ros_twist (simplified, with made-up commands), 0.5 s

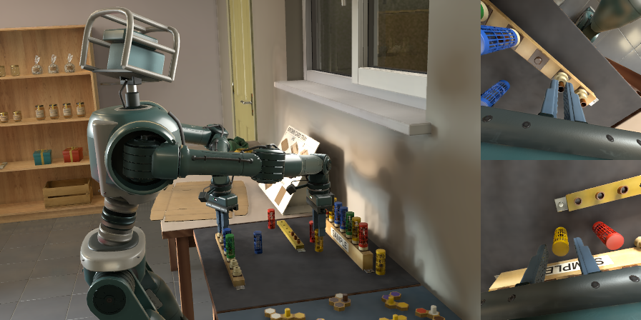R 556 2 69, -1 0 -100, -1 100 0, 41. L 270 108 61, -1 0 -100, -50 86 0, 10. Base. Camera 92 -1508 670, 15 96 -23, 99 -16 -5

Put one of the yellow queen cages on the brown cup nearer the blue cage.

right_twist: {linear: {x: -0.001, y: 0.001, z: -0.011}, angular: {x: 0.01, y: -0.01, z: 0.00}}
right_gripper: {position: 0.041}
left_twist: {linear: {x: -0.001, y: -0.001, z: -0.021}, angular: {x: 0.00, y: 0.00, z: 0.00}}
left_gripper: {position: 0.008}
cmd_vel: {linear: {x: 0.000, y: 0.000}, angular: {z: 0.000}}
